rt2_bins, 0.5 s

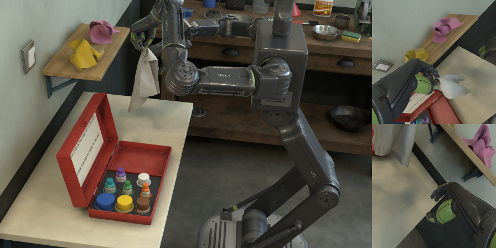R 504 -184 992, 16 7 -98, 89 42 18, 40, tips 15 19 124, 24 75 126, 6 74 125, -10 40 66, -21 39 59. L 504 55 1204, 1 0 -100, -97 24 -1, 0, tips 19 -45 122, 25 -58 125, 5 -52 122, -10 -43 56, -22 -42 51. Base. Camera 212 1746 1965, 6 -84 -53, -99 -10 5

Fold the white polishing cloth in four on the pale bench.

0 128 128 128 128 128 128 148 128 128 128 128 128 128 128 128 128 128 128 128 128 128 128 128 128 128 128 128 128 255 128 128 128 128 128 128 128 128 128 128 128 128 128 128 128 128 128 128
